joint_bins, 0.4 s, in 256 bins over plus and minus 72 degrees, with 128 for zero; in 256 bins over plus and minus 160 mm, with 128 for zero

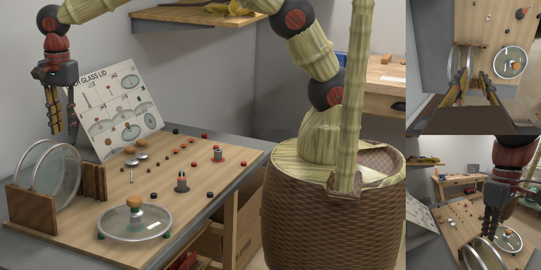R joints -18 31 17 66 0 66 110, 705 220 265, 0 -1 -100, -100 4 0, 29. Torso joints 259. Base. Camera -52 1391 772, 28 -89 -37, -95 -30 1

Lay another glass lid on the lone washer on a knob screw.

127 135 127 122 128 128 140 57 128 128 128 128
